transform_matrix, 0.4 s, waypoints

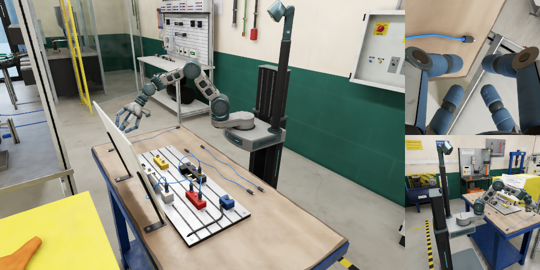R 777 -182 115, 71 14 -69, 70 -28 66, 39, tips 0 -29 157, 29 0 157, 0 29 157, -30 0 158. Base. Camera 1053 1200 706, -45 -78 -43, -87 50 -1
matrix: 0.104 0.700 0.706 0.777 0.949 -0.281 0.140 -0.182 0.297 0.656 -0.694 0.115; gripper: 0.039; thumb: 0.000 -0.029 0.157; index: 0.029 0.000 0.157; middle: 0.000 0.029 0.157; ring: -0.030 0.000 0.158
base: 0.000 0.000 0.000

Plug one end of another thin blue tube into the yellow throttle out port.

matrix: 0.303 0.591 0.748 0.799 0.785 -0.600 0.157 -0.186 0.541 0.539 -0.645 0.087; middle: 0.000 0.029 0.158
